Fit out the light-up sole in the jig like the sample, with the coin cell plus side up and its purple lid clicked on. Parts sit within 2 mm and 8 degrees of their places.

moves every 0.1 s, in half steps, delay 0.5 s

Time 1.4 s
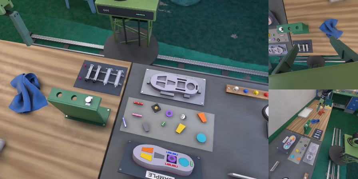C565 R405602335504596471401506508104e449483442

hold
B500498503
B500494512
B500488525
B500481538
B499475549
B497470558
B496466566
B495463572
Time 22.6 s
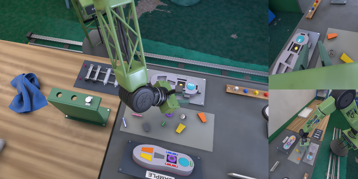C565 R545668315579558519527494404030e474542373

hold
hold
hold
hold
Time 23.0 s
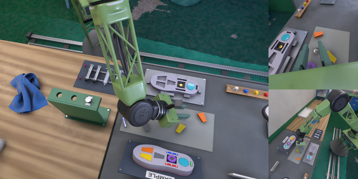C565 R545671303580558514524490403030e473548368

hold
hold
hold
hold
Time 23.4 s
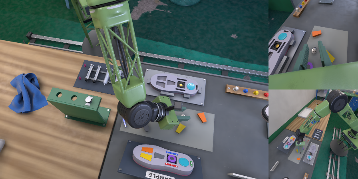C565 R545672302580558513524488404030e473549367

R500512500
R499524502500502500500
R499528502
R499522502
R500516500
R501510498
hold
R500502500
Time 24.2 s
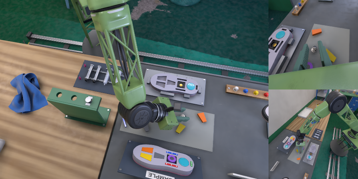C565 R545676302581558512523488403030e473550366

R499500502500500500483
hold
R500500500
hold
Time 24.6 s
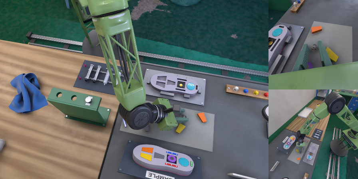C565 R545678302581558512523488403030e474552365

hold
hold
hold
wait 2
R500500500500500500492
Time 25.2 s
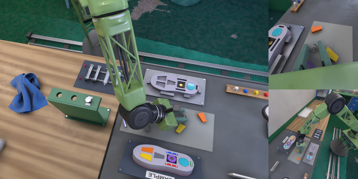C565 R545679302581558512523488403029e474552365

hold
hold
R500484500
R501468504
R503462524500508508500
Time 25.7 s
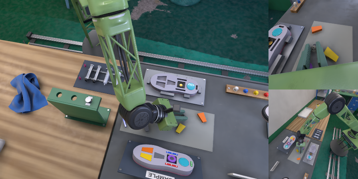C565 R545678302581558512523488403019e474552365

R508468544499516518500
R509476557500524529500
R506490558503528534500
R506498558505528535500
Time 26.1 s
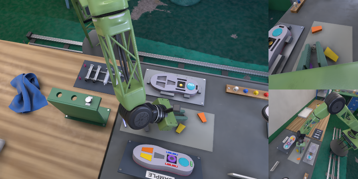C565 R545678302581558512523489403019e474552365

R505500556505528535500
R503504553506526535500
R502506551507526533500
R501510546508524529500
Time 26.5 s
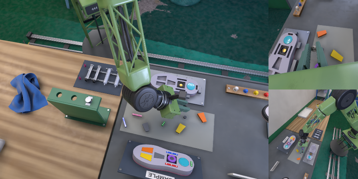C565 R547671310574567504513491401019e477538377

R502508544509520526500
R503510534508516521500
R502510521504512514500
R500508513502506507500
